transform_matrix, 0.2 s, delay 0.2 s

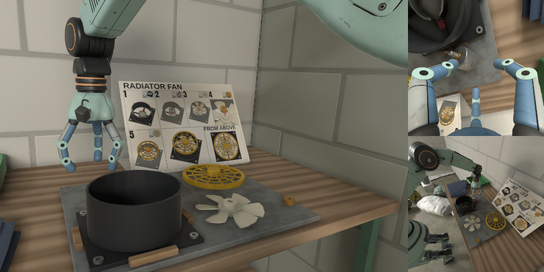R 574 163 102, -1 0 -100, 73 68 -1, 74, tips 0 -45 147, 39 23 147, -39 23 147. Camera -58 233 299, 86 -46 -21, -46 -89 5
matrix: -0.683 0.730 -0.010 0.574 0.730 0.683 0.000 0.163 0.007 -0.008 -1.000 0.102; gripper: 0.074; thumb: 0.000 -0.045 0.147; index: 0.039 0.023 0.147; middle: -0.039 0.023 0.147

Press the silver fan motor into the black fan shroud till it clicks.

matrix: -0.683 0.731 -0.010 0.573 0.731 0.683 0.000 0.162 0.007 -0.007 -1.000 0.090; middle: -0.039 0.023 0.146
